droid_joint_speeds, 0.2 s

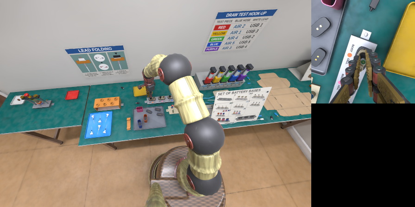R joints -23 32 29 78 0 41 82, 625 248 82, 0 0 -100, 86 50 0, 10. Torso joints 255. Base. Camera 46 195 930, 51 0 -86, 1 -100 0

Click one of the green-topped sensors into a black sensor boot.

[0.00, 0.00, 0.02, 0.01, 0.00, -0.04, 0.00, 1.00, 0.000, 0.000, 0.000, 0.00]
